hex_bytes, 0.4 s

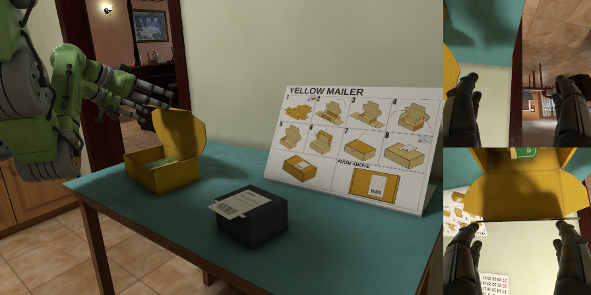R -209 124 958, 70 49 51, -59 0 81, 126, tips 18 -73 147, 18 74 147, -18 74 146, -18 -74 147. L -370 212 1199, 42 61 67, -85 0 53, 126, tips 18 74 147, 18 -74 147, -18 -74 147, -18 74 147. Base. Camera 388, -2 29 96, 100 8 0

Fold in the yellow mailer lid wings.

7E936C6F89EC86C92A0008037F28028008008008008008008008008008007FC7FE800800800000800800800800800800800800800800800800800800800
